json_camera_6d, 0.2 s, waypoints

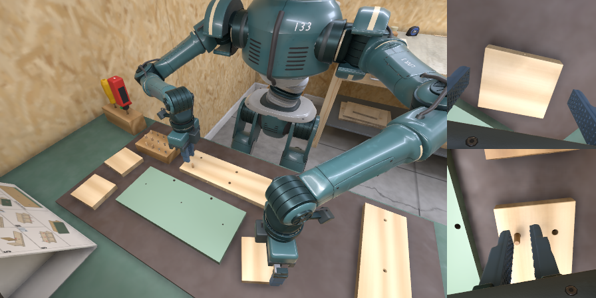R -115 22 710, 2 72 70, 37 -65 66, 20. L 109 229 484, 2 72 69, -5 69 -72, 110. Base. Camera 1429, -2 -72 -70
{"right": {"position": [-0.115, 0.022, 0.710], "rotation": [-0.930, -0.245, 0.275, 0.368, -0.652, 0.663], "gripper": 0.020}, "left": {"position": [0.109, 0.229, 0.484], "rotation": [0.998, 0.022, -0.053, -0.054, 0.695, -0.717], "gripper": 0.110}, "base": [0.000, 0.000, 0.000]}

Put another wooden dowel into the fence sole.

{"right": {"position": [-0.162, -0.039, 0.749], "rotation": [-0.889, -0.305, 0.340, 0.457, -0.627, 0.631], "gripper": 0.020}, "left": {"position": [0.109, 0.229, 0.484], "rotation": [0.998, 0.022, -0.053, -0.054, 0.694, -0.718], "gripper": 0.110}, "base": [0.000, 0.000, 0.000]}
